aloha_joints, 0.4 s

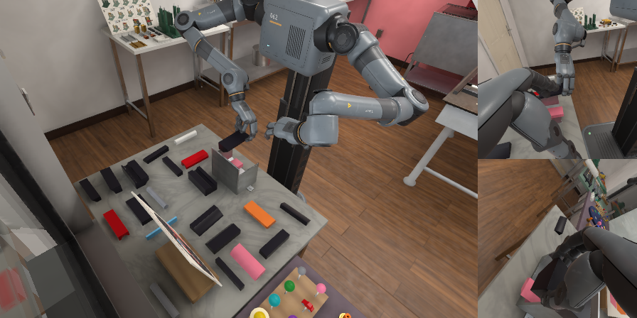R joints 55 53 -95 131 27 -39 17, 354 39 160, 21 0 -98, 0 100 0, 51, tips 16 12 124, 27 80 125, 6 80 125, -13 42 57. L joints 11 68 -3 110 123 -97 -36, 393 276 313, -48 -16 -86, -19 98 -8, 96, tips 17 13 122, 29 -106 123, 6 -107 125, -18 -107 121. Torso joints 854. Base. Camera 996 636 854, -52 -50 -69, -73 68 6
[0.191, 1.182, -0.056, 1.919, 2.139, -1.694, -0.633, 1.00, 0.017, 0.013, 0.122, 0.029, -0.106, 0.123, 0.006, -0.107, 0.125, -0.018, -0.107, 0.121, 0.968, 0.920, -1.664, 2.293, 0.473, -0.677, 0.295, 0.53, 0.016, 0.012, 0.124, 0.027, 0.080, 0.125, 0.006, 0.080, 0.125, -0.013, 0.042, 0.057, 0.854, 0.000, 0.000, 0.000]

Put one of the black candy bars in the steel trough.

[0.191, 1.182, -0.056, 1.920, 2.139, -1.693, -0.632, 1.00, 0.017, 0.013, 0.122, 0.029, -0.106, 0.123, 0.006, -0.107, 0.125, -0.018, -0.107, 0.121, 0.882, 0.613, -1.682, 2.038, 0.346, -0.720, 0.363, 0.38, 0.020, 0.043, 0.117, 0.026, 0.063, 0.122, 0.006, 0.064, 0.121, -0.013, 0.043, 0.056, 0.854, 0.000, 0.000, 0.000]
